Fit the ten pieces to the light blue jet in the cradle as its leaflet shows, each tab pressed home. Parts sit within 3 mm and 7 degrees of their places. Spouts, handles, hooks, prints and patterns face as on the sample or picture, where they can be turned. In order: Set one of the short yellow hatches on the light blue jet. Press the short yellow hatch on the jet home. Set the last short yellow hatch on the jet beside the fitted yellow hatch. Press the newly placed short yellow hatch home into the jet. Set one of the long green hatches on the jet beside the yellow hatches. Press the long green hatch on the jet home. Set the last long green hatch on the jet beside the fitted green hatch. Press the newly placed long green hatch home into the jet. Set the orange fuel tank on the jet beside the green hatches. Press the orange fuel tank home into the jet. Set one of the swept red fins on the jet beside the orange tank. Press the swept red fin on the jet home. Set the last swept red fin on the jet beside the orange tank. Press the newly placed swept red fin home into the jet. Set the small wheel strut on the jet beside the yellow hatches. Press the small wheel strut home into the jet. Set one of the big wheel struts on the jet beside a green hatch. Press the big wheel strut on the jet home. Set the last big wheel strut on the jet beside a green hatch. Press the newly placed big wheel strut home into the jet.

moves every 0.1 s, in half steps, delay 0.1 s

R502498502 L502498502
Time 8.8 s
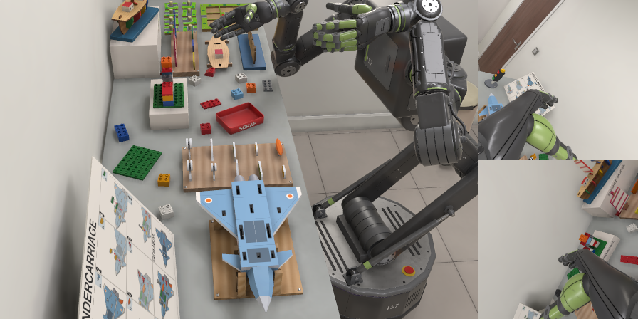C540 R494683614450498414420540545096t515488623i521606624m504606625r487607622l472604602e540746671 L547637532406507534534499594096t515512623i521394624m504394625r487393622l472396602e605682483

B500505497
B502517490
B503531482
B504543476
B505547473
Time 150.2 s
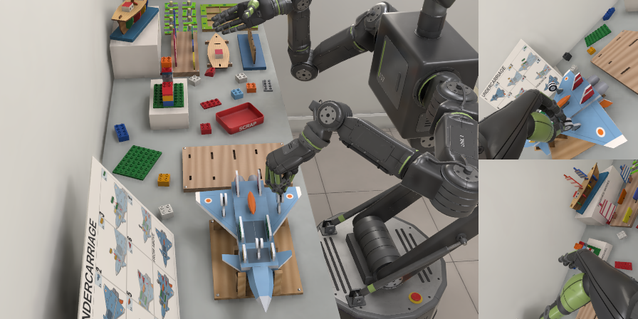C540 R494683621441498419425540553096t515488623i521606624m504606625r487607622l472604602e556746666 L527728495501599487599501511000t515458624i524446625m506451625r490460561l479461555e609689454

Li498506498r500500497l500499498
Ll500499498
Lr500499498l500499498
L502500498t502489496m499505497
L502484500t501499499i500498500m500496500r500500501l500500501
L502464500t500517501i502483501m501480501r500502503l501501504e498482502
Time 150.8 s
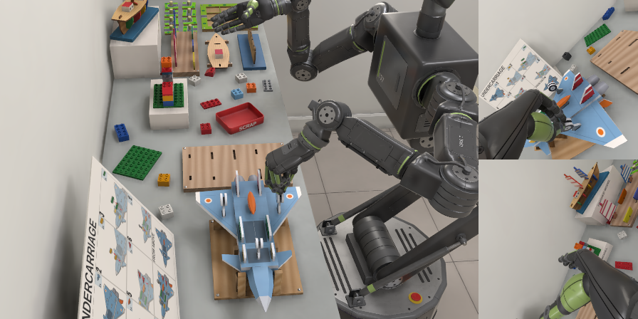C540 R493683621441498419425540554096t515488623i521606624m504606625r487607622l472604602e556746666 L527727495501599487599500511000t515458624i523446625m506451625r491459558l479459553e609689454

L502442504t500531501i503473501m500470501r500501506l500501503
L508426504t500529501i500475500m500474500l501502503
L524414510m499485499r499499503l500501503
L538412514m500494499r499499503
L548422518500500498500r500500502
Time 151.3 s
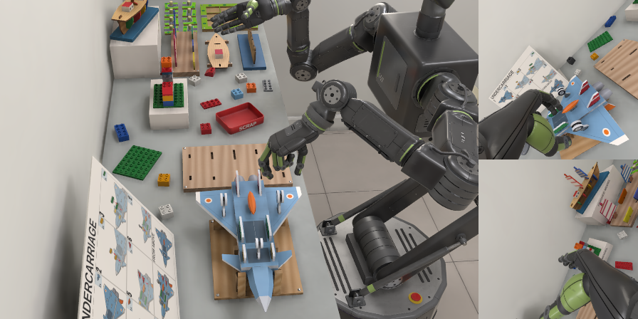C540 R493683621441498419425540554096t515488623i521606624m504606625r487607622l472604602e556746666 L530710496501599488599501511055t515488625i524418626m506418625r490460564l479461558e608682455

L550438518r500500501l500500501
L546452518l500500501
L538464514
L528474510
L520482506
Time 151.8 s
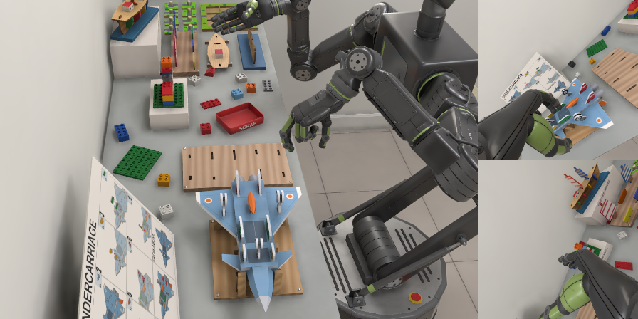C540 R493683621441498419425540554096t515488623i521606624m504606625r487607622l472604602e556746666 L541697500501599487599500511058t515489625i524417626m506417625r490460566l478461559e610679455

L510490504
L504496502
hold
L502498502
hold
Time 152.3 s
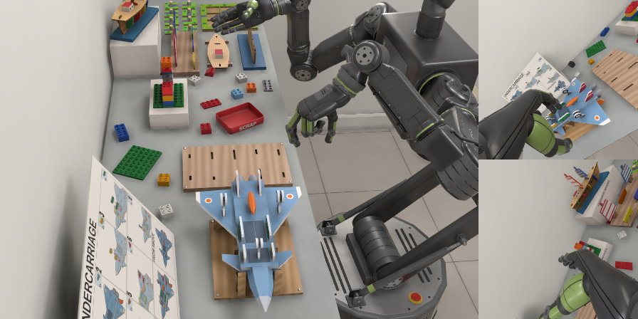C540 R493683621441498419425540554096t515488623i521606624m504606625r487607622l472604602e556746666 L543695500502599488599500511058t515489625i524417626m506417625r490460566l478461559e610678455

hold
hold
hold
hold
hold
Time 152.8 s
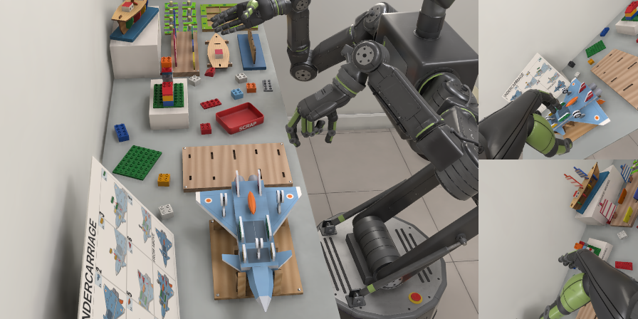C540 R493683621441498419425540554096t515488623i521606624m504606625r487607622l472604602e556746666 L543695500502599488599500511058t515489625i524417626m506417625r490460566l478461559e610678455

done
